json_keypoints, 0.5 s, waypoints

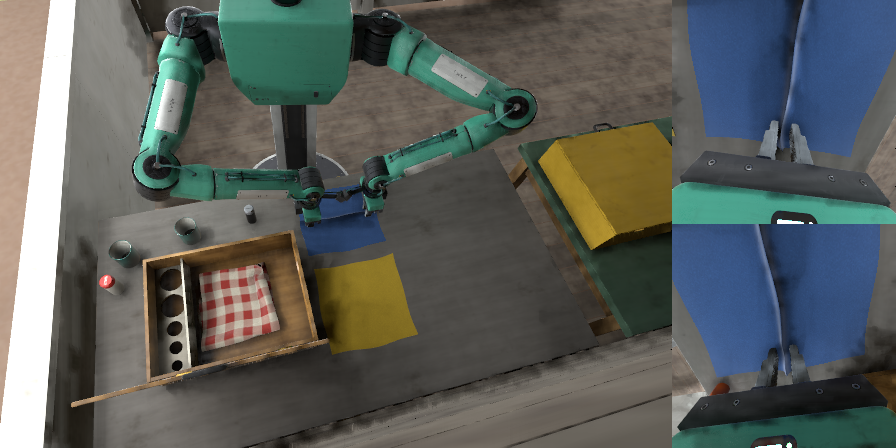R 421 44 13, 0 0 -100, 99 15 0, 18. L 391 230 13, 0 -1 -100, -99 -15 0, 18. Base. Camera 990 28 1092, -45 8 -89, 7 100 6
{"right": {"points": [421.2, 43.9, 133.2, 402.4, 40.7, 13.2, 439.9, 46.4, 13.2]}, "left": {"points": [390.7, 231.0, 133.2, 372.3, 227.5, 13.2, 409.4, 233.2, 13.2]}, "base": [0.0, 0.0, 0.000]}

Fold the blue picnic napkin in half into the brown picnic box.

{"right": {"points": [421.4, 43.7, 131.4, 408.0, 41.3, 11.4, 434.2, 45.4, 11.3]}, "left": {"points": [390.8, 230.5, 131.3, 377.8, 228.8, 11.3, 403.7, 232.8, 11.3]}, "base": [0.0, -0.1, 0.000]}
